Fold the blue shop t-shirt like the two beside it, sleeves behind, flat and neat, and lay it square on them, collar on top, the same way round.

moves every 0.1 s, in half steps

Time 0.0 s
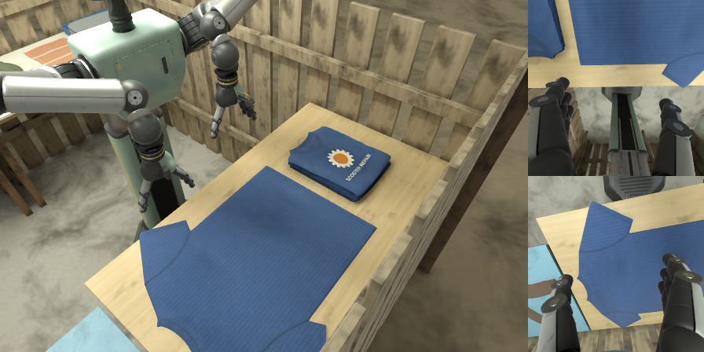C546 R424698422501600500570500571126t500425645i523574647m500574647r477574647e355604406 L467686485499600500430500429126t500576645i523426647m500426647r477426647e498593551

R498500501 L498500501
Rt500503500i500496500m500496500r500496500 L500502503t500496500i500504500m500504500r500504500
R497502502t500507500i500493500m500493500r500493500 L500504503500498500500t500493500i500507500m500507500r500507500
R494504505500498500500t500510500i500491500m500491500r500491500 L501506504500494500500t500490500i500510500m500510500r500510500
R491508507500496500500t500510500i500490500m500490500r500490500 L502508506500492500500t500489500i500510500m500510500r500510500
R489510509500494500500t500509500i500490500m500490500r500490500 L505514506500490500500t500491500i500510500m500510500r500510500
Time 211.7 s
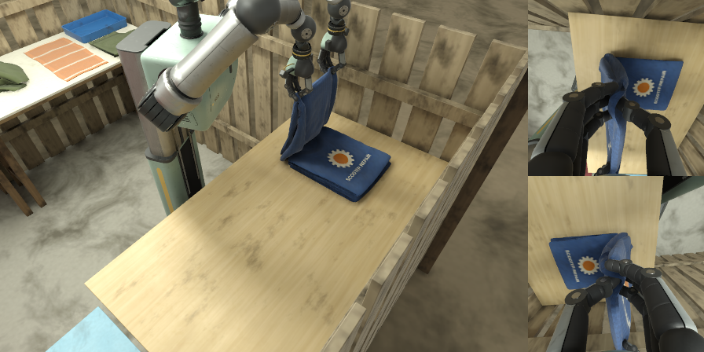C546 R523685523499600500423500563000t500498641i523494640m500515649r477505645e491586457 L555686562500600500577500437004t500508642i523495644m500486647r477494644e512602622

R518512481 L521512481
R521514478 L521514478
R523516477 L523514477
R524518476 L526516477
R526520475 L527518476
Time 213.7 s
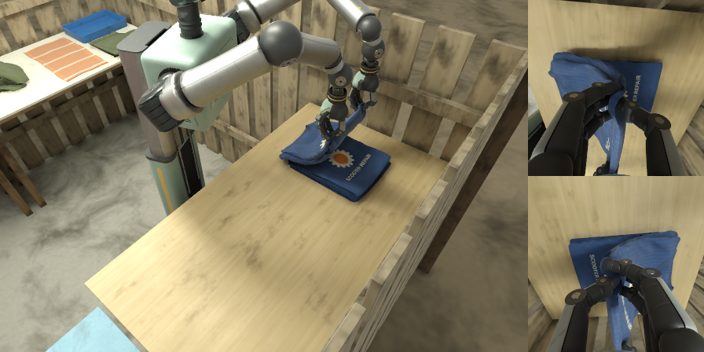C546 R551711500499600500423500563000t500498641i523494640m500515649r477505645e503603451 L583712540500600500577500437004t500508642i523495644m500486647r477494644e538612594

R511518489 L511518489
R508516491 L508514491
R507514492 L507512492e510516490
R503508495e507514492 L503508495e509518495
R500504497e507514489 L502506499e507516499
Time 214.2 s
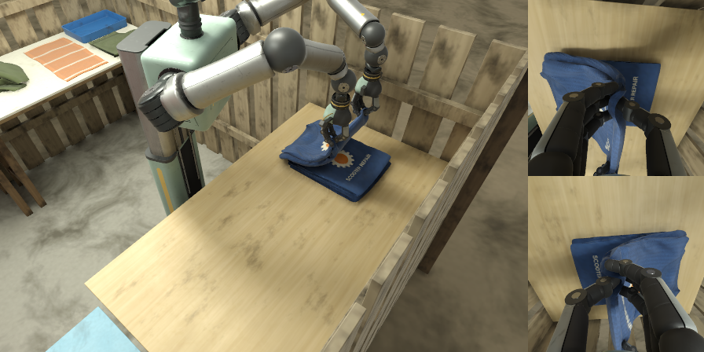C546 R554715498500600500423500563000t500498641i523494640m500515649r477505645e505606451 L586716538500600500577500437004t500508642i523495644m500486647r477494644e540616591

R498502497 Le504510499
hold
hold
hold
R499500498
hold
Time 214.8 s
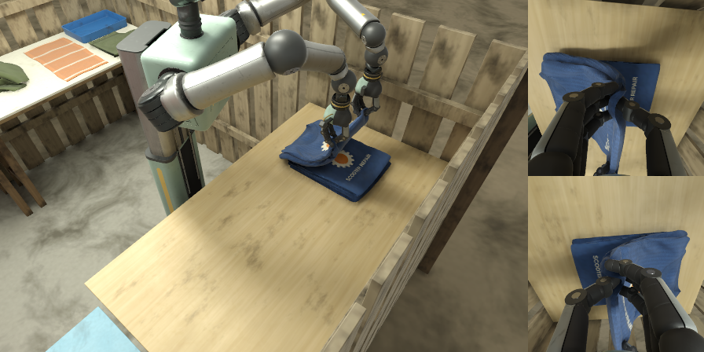C546 R554715498500600500423500563000t500498641i523494640m500515649r477505645e506607450 L586716538500600500577500437004t500508642i523495644m500486647r477494644e541617591

hold
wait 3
R499500498 L500500497
R500502497 L502502496
R502504493 L503504495
R505506491 L507504492
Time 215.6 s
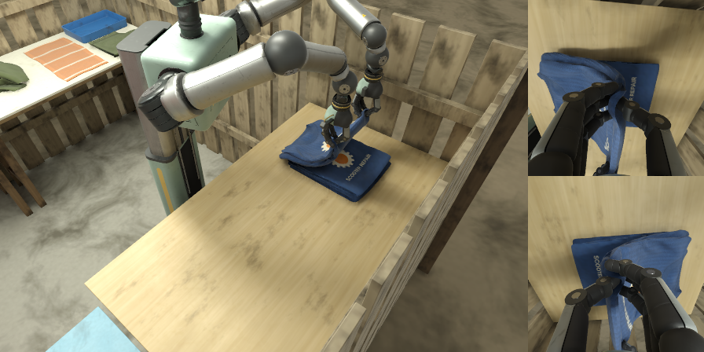C546 R555716497500600500423500563000t500498641i523494640m500515649r477505645e506608450 L587716537500600500577500437004t500508642i523495644m500486647r477494644e541617590

R509508488 L510506490
R511510489 L511510489
R515512486 L513512487
R515514486e508520491 L515514486
R516516485e511528489 L516514485
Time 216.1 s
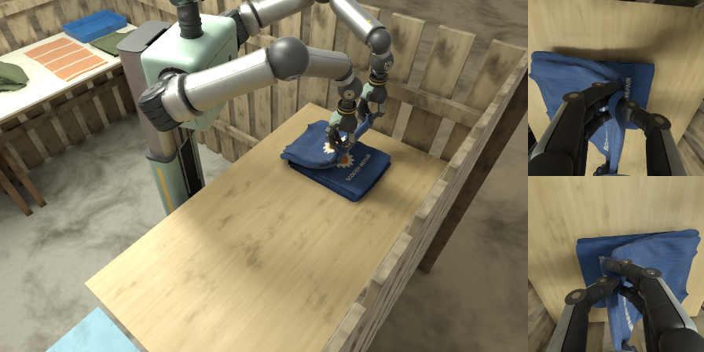C546 R559719494500600500423500563000t500498641i523494640m500515649r477505645e508611449 L591720534500600500577500437004t500508642i523495644m500486647r477494644e543619585

R516518482 L518516484
R518518484 L519518485
R516520485e508526494 L519520485
R516522485e510534490 L517522486
R516524482 L518522484
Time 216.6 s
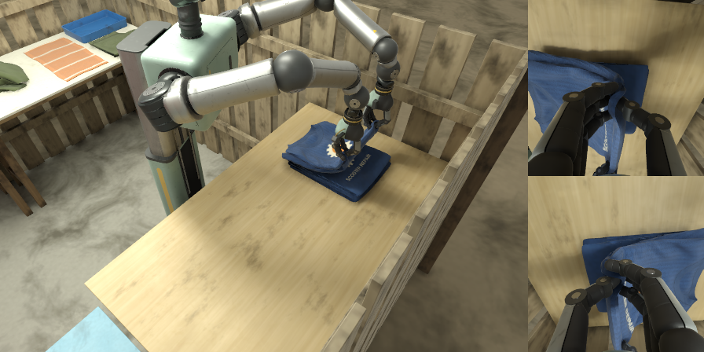C546 R564725490500600500423500563000t500498641i523494640m500515649r477505645e510618448 L597725530500600500577500437004t500508642i523495644m500486647r477494644e546623578

R518524484 L518524484e511528471
R515524486e509528498 L516524485e510534474
R513526487e509536493 L514524489e509532475
R515526486 L513524487
R513526487 L513526487
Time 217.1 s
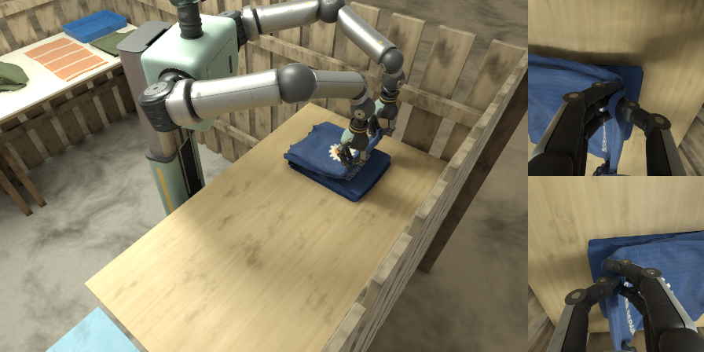C546 R569732486500600500423500563000t500498641i523494640m500515649r477505645e512627448 L601732526500600500577500437004t500508642i523495644m500486647r477494645e548630571

R511524489e506532498 L513524490
R510524490e505532493 L510522490
R508524491502500499500e504526499 L508522491
R507520492e504522505 L507520492
R505518493e504526505 L506518495
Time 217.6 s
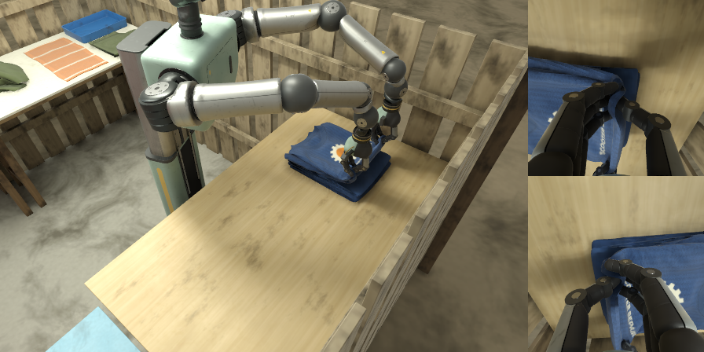C546 R572738484500600500423500563000t500498641i523494640m500515649r477505645e514634448 L604739524500600500577500437004t500508642i523495644m500486647r477494645e549635566

R503516495e503524500 L505514496
R502514496e503520500 L503512495
R502508496 L502510496
R500504497 Le501514492
L498502501
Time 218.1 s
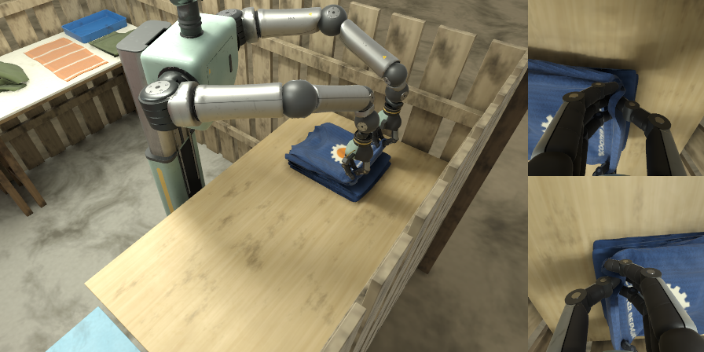C546 R573741483500600500423500563000t500498641i523494640m500515649r477505645e514638448 L606741523500600500577500437004t500508642i523495644m500486647r477494645e550638563

hold
hold
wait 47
R498502497 L499500498
R499504496 L500502497
R502506496 L502504496
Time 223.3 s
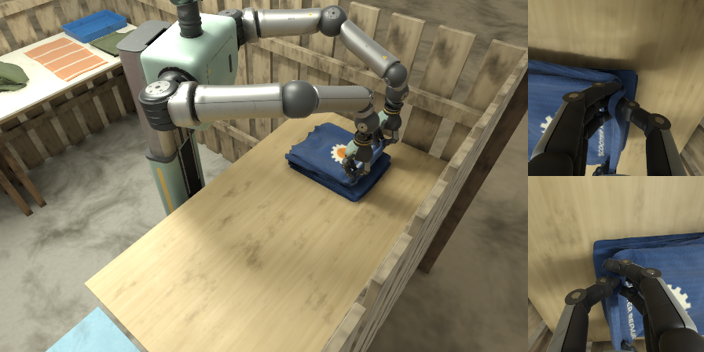C546 R574741483500600500423500563000t500498641i523494640m500515649r477505645e514638448 L606742523500600500577500437004t500508642i523495644m500486647r477494645e550638563

R503506495 L503506495
R505508493 L505510493
R505510493 L505510493
R503512495 L505510493
R505512496 L506512495
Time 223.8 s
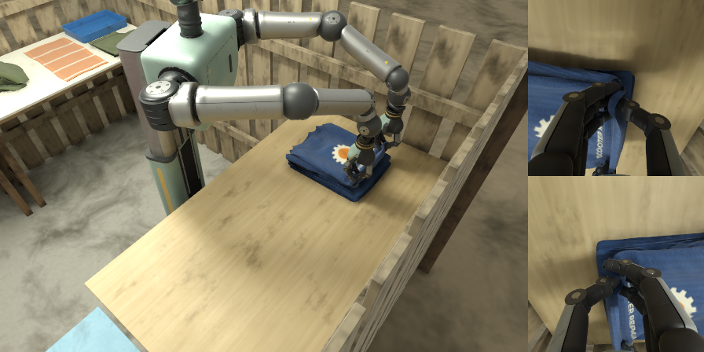C546 R575744482500600500423500563000t500498641i523494640m500515649r477505645e514640449 L608745521500600500577500437004t500508642i523495644m500486647r477494645e550641559

R505514496e501524507 L505514496
R503514495e502524503 L503512498
R501512494e501520502 L503510498
R502510496e501512504 L500508497e499520488
R500510497 L499508498e498522491
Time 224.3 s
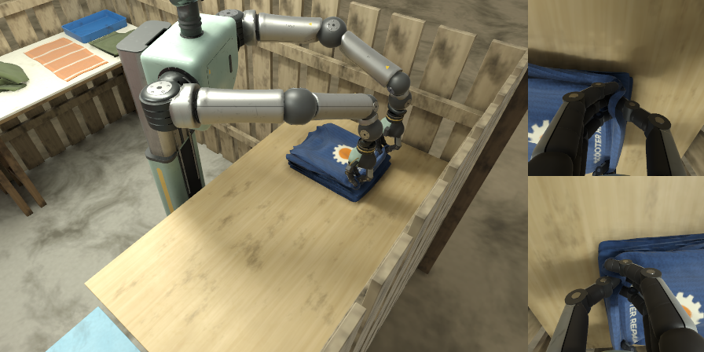C546 R577747481500600500423500563000t500498641i523494640m500515649r477505645e515645450 L609748520500600500577500437004t500508642i523495644m500486647r477494645e549645556

R499506498 L500506500e498516494
Le499508496
hold
hold
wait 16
Lt500509501
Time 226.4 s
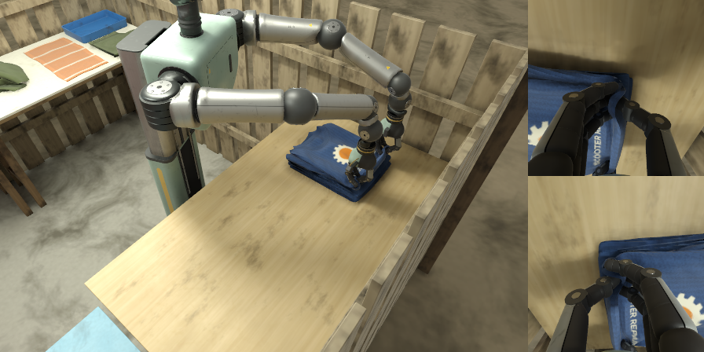C546 R577748481500600500423500563000t500498641i523494640m500515649r477505645e515645451 L609748520500600500577500437004t500508642i523495644m500486647r477494645e549647556

Lt500522503
Lt500522503
Lt500522501
L497500500t500518500
hold
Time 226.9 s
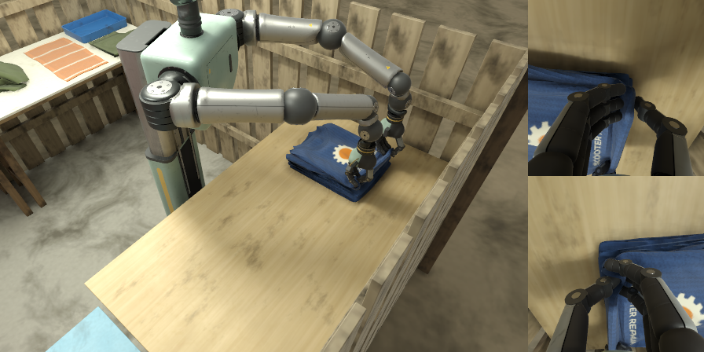C546 R577748481500600500423500563000t500498641i523494640m500515649r477505645e515645451 L609748520500600500577500437014t500536646i523504640m500504639r477504640e549647556

hold
hold
hold
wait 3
L496498498
hold
